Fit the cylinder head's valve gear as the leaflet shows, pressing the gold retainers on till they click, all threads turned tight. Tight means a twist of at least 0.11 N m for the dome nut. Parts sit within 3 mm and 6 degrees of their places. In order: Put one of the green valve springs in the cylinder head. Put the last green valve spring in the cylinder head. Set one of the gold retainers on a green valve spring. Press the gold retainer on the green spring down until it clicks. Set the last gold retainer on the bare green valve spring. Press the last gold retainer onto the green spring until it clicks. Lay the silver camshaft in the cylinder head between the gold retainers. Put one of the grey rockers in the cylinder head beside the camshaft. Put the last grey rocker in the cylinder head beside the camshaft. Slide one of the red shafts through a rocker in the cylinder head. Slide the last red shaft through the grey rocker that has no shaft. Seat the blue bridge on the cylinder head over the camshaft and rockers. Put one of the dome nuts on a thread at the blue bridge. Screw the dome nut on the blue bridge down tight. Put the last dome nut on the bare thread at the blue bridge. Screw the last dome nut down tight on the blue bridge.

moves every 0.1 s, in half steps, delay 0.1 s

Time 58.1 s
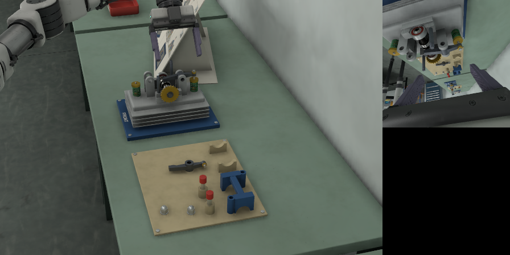C533 R491658589517578439596499526098e411622569

R508540422534498509500
R508548420536498509503
R508550420536500509500
R508550420536500509500
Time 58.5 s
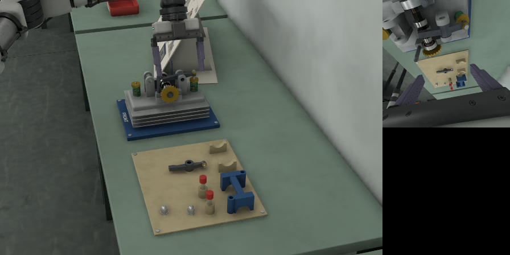C533 R493664573511591461596500528098e400618570

R510548422536500509500
R508546422534500509500e533460491
R508546422534500511500
R508546422536500511500
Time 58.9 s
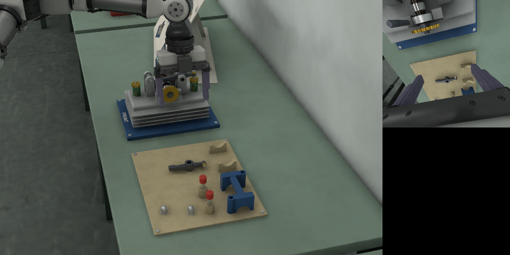C533 R495675556504599486596500528101e403611569

R508546422536500509500
R506546422536498509500
R507544424536498509500
R507540428534500509500
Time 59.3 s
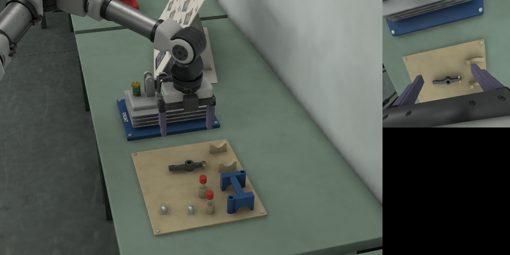C533 R497685539497599513596499528101e419604564

R505532443526500508500
R504522459517498506500
R501510480509500503500
hold
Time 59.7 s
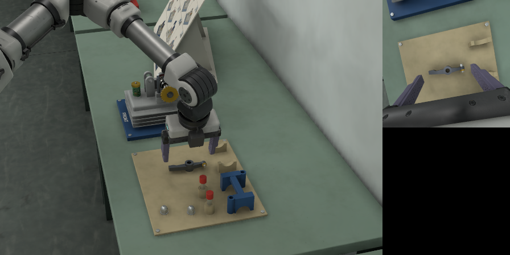C533 R499692527491594532596499529101e436603556

R500500500500500500500
hold
hold
R500514502
R499528504
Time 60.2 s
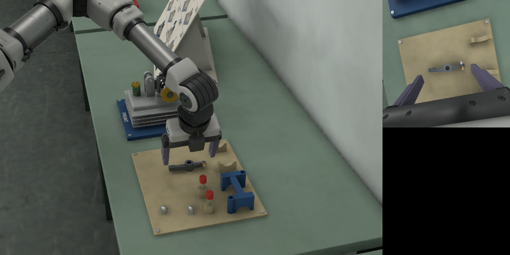C533 R499693526491594534596499528101e438604556

R499534504
R501534504
R501526504
R498518502
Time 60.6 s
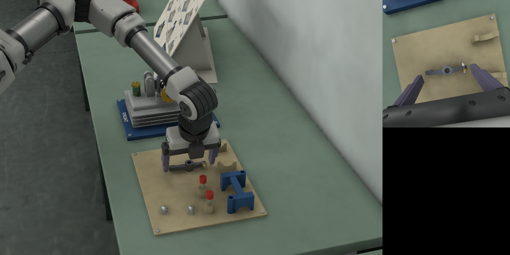C533 R499700527491594533596499528101e439608556

R498510500
hold
hold
R500498500500500500460
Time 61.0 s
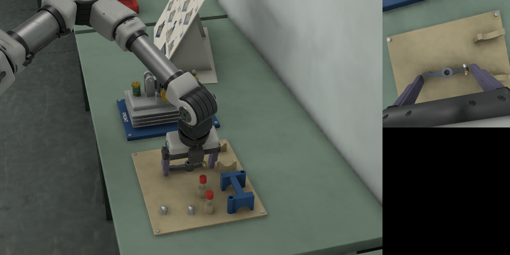C533 R498702527491594533596499528101e439608556

R500498500500500500460
R500500500500500500460
R500500500500500500460
R500500500500500500490
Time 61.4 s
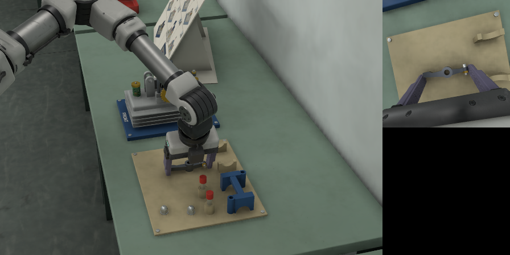C533 R498701527491594533596499528090e439608556

R500500500500500500490
R500500500500500500490
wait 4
R500484500
R500468502502496498500
R494458517509480491500
R487454534515460481500
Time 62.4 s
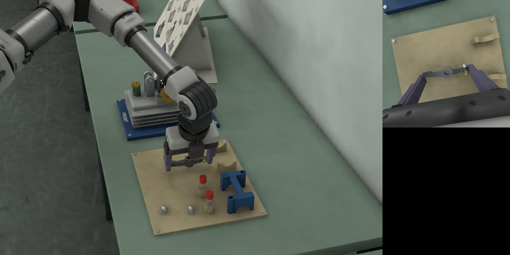C533 R498697527491594534595497531090e438606556

R480450554524440472500
R475448564531424465500e464488514
R472446571534416460500e464498516
R472446571536416458500e469484509
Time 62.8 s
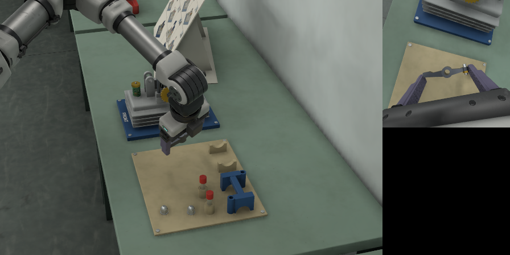C533 R494686539492588548567469568090e432600558

R472442571538420454500
R472444569537422450500
R472444569536424446500
R472444569538428442500
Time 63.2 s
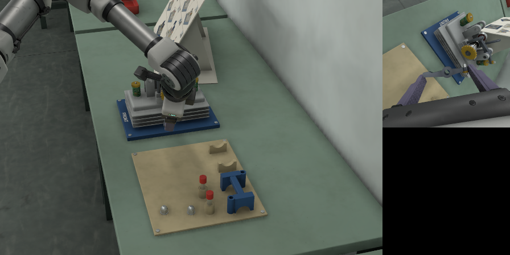C533 R487674554488576564504436577090e425595559

R472442569539432439500
R472442569539434437500
R472444569541436435500
R472448569542440431500
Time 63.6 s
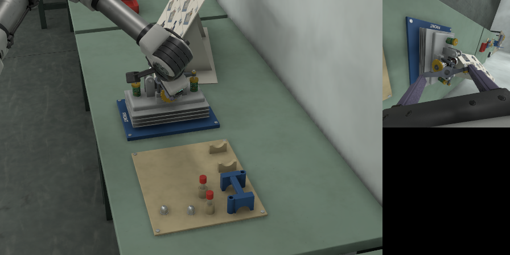C533 R481662569484562577441432542090e417590559

R474468567544446427500e472510512
R474494567543452425500e476526518
R475530564541458425500e489538518
R477550560540464429500
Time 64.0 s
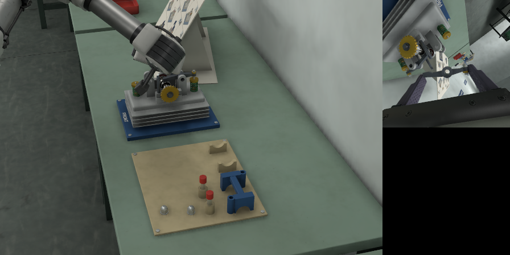C533 R475657584481545587405470495090e411591562

R481548545532472445500
R486536530522480460500
R494518515511490480500
R499504504503498493500
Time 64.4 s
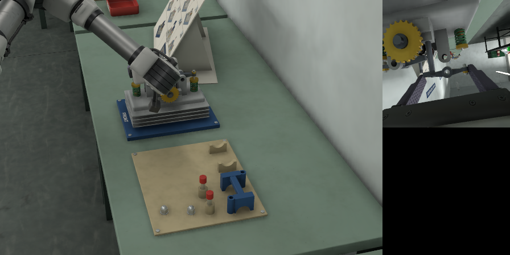C533 R471666593478533592404509474090e410602566

hold
hold
R500506498
R502510498498500502500
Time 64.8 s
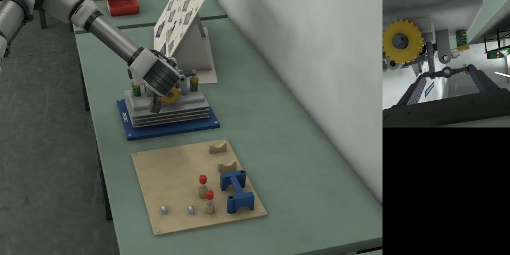C533 R471667593479533592404510474090e410603566

R502512498
R500510500
R498506500
R500502500
